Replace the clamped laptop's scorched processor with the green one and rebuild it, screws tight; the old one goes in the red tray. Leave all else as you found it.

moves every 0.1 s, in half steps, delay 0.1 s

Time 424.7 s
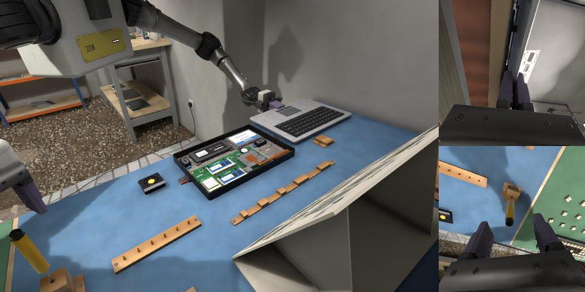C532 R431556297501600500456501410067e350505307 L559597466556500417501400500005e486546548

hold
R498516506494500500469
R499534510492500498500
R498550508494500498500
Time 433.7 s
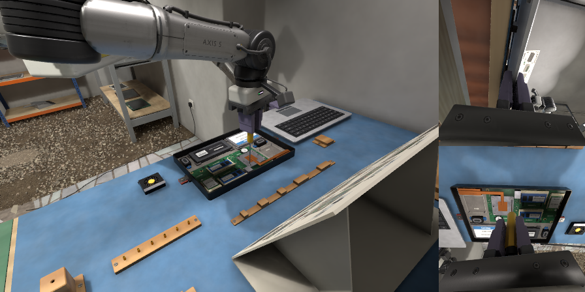C532 R518567375500600500439500421016e452500331 L559597466556501417501400500005e486546548

R500500502500376500500e502502500
R500500502500378500500
R500500502500378500500e502500500
R500500502500378500500
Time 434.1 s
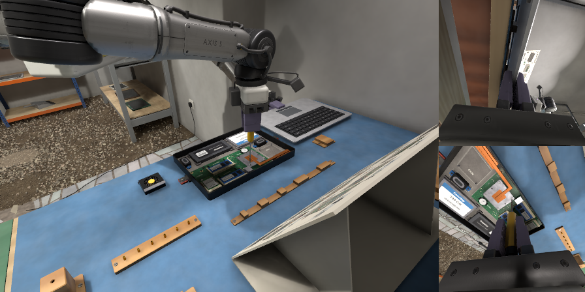C532 R518567375500600500524500403016e452501331 L559597466556501417501400500005e486546548

R500500502500376500500e500500500
R498500502500376500500
R498500502500378500500e500496498
R498500500500378500500
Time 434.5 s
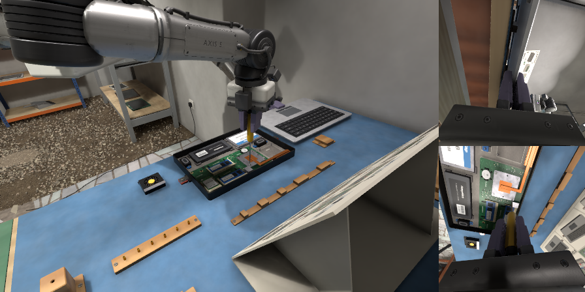C532 R518567375500600500591500458016e452501331 L559597466556501417501400500005e486546548

R500498500500376498500
R500500500500376498500e498498496
R498500500500378500500
R498500498498378500500
